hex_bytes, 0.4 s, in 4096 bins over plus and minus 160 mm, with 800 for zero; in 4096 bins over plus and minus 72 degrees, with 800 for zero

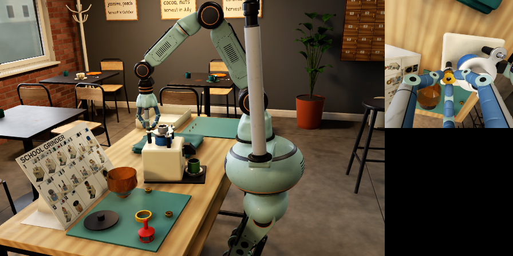R -209 497 1481, 0 100 0, 88 0 -48, 22, tips 0 -19 146, 17 10 146, -16 9 146. Base. Camera 738, -1 33 94, 100 3 0

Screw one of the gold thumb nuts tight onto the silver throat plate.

7FB7FF80D8057FFD9FF37800800800800800800800800800800800800
